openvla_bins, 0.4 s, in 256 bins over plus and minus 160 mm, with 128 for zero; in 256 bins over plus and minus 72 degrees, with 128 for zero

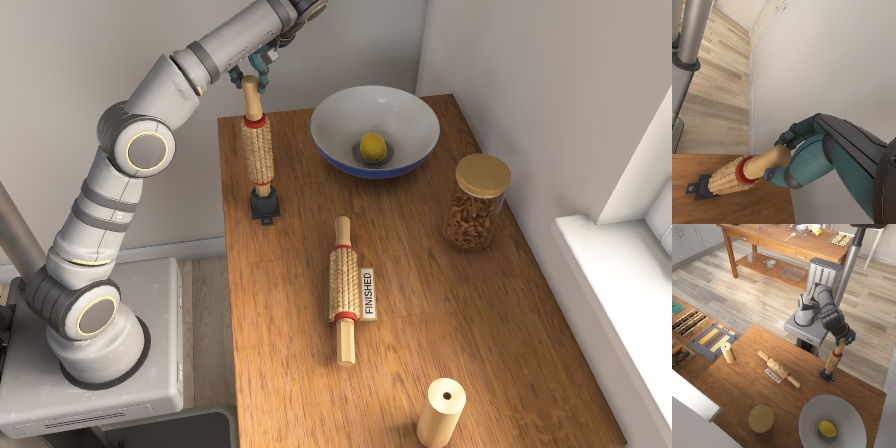R -148 -242 996, -1 64 76, -86 -39 32, 27, tips 12 19 105, 20 58 106, 5 59 106. Base. Camera 924, 1 -65 -76

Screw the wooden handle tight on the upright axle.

128 128 128 128 128 128 21 130 141 124 127 121 126 128 122 125 128 128 128
